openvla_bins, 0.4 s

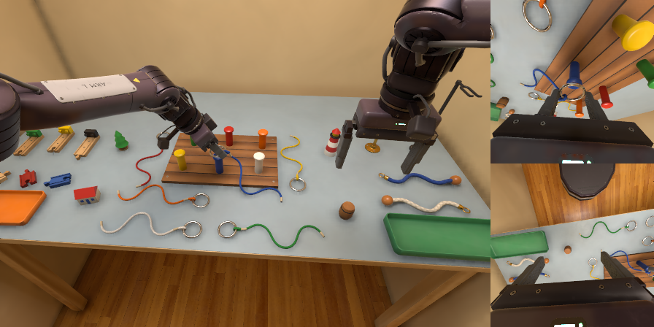R 238 0 485, 0 72 70, -99 -9 9, 110. L -80 -44 762, 44 45 78, -47 -62 63, 51. Camera 612, 0 -71 -70

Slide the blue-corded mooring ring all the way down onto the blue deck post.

128 128 128 128 128 128 255 128 133 135 128 128 128 95
